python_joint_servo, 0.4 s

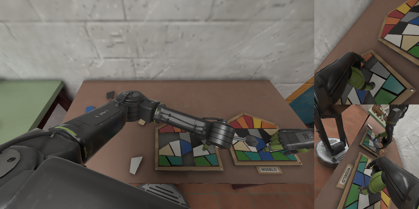R joints 60 71 -73 82 120 -80 -98, 402 -382 81, 0 0 -100, -18 98 0, 44, tips 15 6 125, 15 87 125, 6 44 74, -10 40 66, -21 39 59. L joints 62 -1 -90 99 33 -101 100, 375 -108 60, -14 -1 -99, -99 -9 14, 44, tips 15 -6 124, 15 -87 126, 6 -44 74, -10 -40 66, -22 -39 60. Torso joints 464. Base. Camera 95 19 606, 59 19 -79, 31 -95 0
right.servo_j([1.044, 1.236, -1.271, 1.431, 2.090, -1.389, -1.703])
right.gripper.move(0.044)
right.move_thumb(0.015, 0.006, 0.125)
right.move_index(0.015, 0.087, 0.125)
right.move_middle(0.006, 0.044, 0.074)
right.move_ring(-0.010, 0.040, 0.066)
right.move_little(-0.021, 0.039, 0.059)
left.servo_j([1.082, -0.012, -1.564, 1.728, 0.583, -1.760, 1.737])
left.gripper.move(0.044)
left.move_thumb(0.015, -0.006, 0.124)
left.move_index(0.015, -0.087, 0.126)
left.move_middle(0.006, -0.044, 0.074)
left.move_ring(-0.010, -0.040, 0.066)
left.move_little(-0.022, -0.039, 0.060)
torso.move(0.464)
base.move(0.000, 0.000, 0.000)

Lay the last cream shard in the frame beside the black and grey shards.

right.servo_j([1.041, 1.236, -1.271, 1.428, 2.091, -1.388, -1.707])
right.move_thumb(0.015, 0.007, 0.124)
right.move_index(0.015, 0.088, 0.125)
right.move_little(-0.021, 0.039, 0.058)
left.servo_j([1.203, 0.370, -1.657, 1.979, 0.685, -1.245, 1.114])
left.move_thumb(0.015, -0.007, 0.124)
left.move_index(0.015, -0.088, 0.126)
left.move_ring(-0.010, -0.041, 0.065)
torso.move(0.465)
